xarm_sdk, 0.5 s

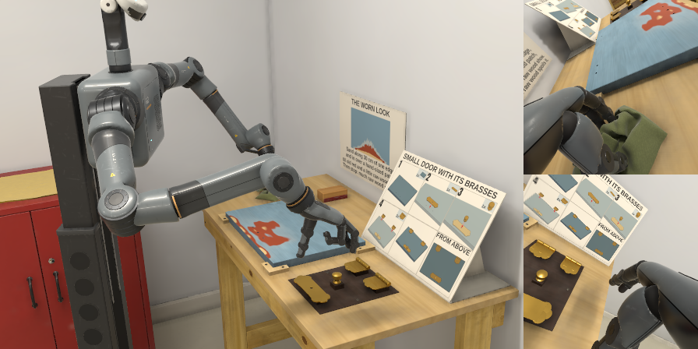R 585 -428 195, 0 0 -100, 97 23 0, 96, tips 17 -13 122, 29 106 123, 6 107 125, -13 40 67. L 453 414 22, -6 -5 -100, -69 73 0, 42, tips 17 -17 123, 26 -76 124, 6 -76 124, -15 -74 121. Camera 498 -1639 803, -4 94 -33, 100 2 -5
right.set_servo_cartesian([585.4, -428.0, 195.1, 179.8, 0.1, 103.3])
right.set_gripper_position(850)
right.move_thumb(16.8, -13.0, 121.8)
right.move_index(29.1, 106.0, 123.5)
right.move_middle(5.6, 107.0, 124.6)
right.move_ring(-13.1, 40.4, 66.7)
left.set_servo_cartesian([452.8, 414.4, 22.3, 179.7, -4.5, -136.5])
left.set_gripper_position(376)
left.move_thumb(17.1, -17.0, 123.4)
left.move_index(26.2, -75.8, 124.3)
left.move_middle(5.6, -76.1, 124.3)
left.move_ring(-15.0, -74.1, 121.2)

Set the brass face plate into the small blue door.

right.set_servo_cartesian([576.8, -389.3, 151.1, 179.8, 0.1, 106.3])
right.set_gripper_position(726)
right.move_thumb(16.8, -0.7, 123.9)
right.move_index(28.0, 94.9, 124.7)
right.move_middle(5.6, 95.0, 124.6)
right.move_ring(-13.0, 40.0, 66.3)
left.set_servo_cartesian([453.8, 414.4, 71.1, 179.7, -4.5, -136.5])
left.set_gripper_position(358)
left.move_thumb(16.9, -18.3, 123.5)
left.move_index(25.8, -75.1, 124.6)
left.move_middle(5.6, -75.3, 124.6)
left.move_ring(-15.3, -74.8, 121.1)
